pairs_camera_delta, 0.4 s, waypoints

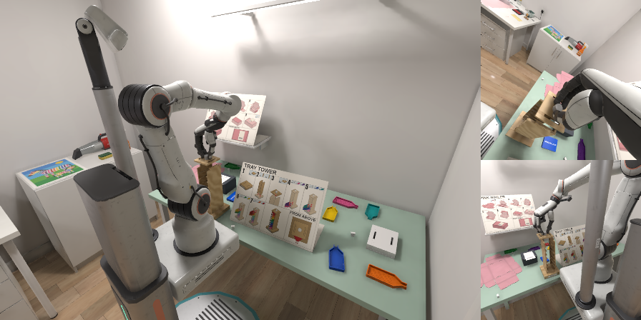R -160 -25 1096, 2 90 44, -79 -26 56, 12, tips 22 50 176, 34 84 178, 8 83 177, -14 61 79, -31 60 72. Base. Camera 1561, -5 -91 -42

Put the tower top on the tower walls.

position x=+10 y=+16 z=-11 rotation rx=+2.6 ry=-1.5 rz=+2.4 grip=-12 thumb thumb_x=+2 thumb_y=+21 thumb_z=-7 index index_x=-2 index_y=-13 index_z=-4 middle middle_x=+0 middle_y=-9 middle_z=-3 ring ring_x=+0 ring_y=+0 ring_z=+0 little little_x=+1 little_y=-1 little_z=+0 | base forward=+0 left=+0 turn_left=+0.0
